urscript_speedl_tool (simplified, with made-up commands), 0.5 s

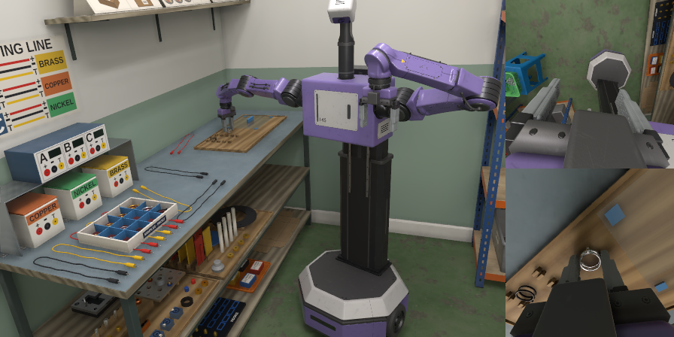R -196 686 2357, 0 100 0, 78 0 62, 37. L 371 413 1322, 0 100 0, -74 0 68, 94. Base. Camera 714, -3 37 93, 100 8 0

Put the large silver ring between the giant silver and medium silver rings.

right: speedl(in_tool([-0.001, -0.001, -0.039, 0.00, 0.00, 0.00]), a=5)
right: rq_move(183)
left: speedl(in_tool([0.000, 0.000, 0.000, 0.00, 0.00, 0.00]), a=5)
left: rq_move(0)
set_base([0.000, 0.000, 0.000])
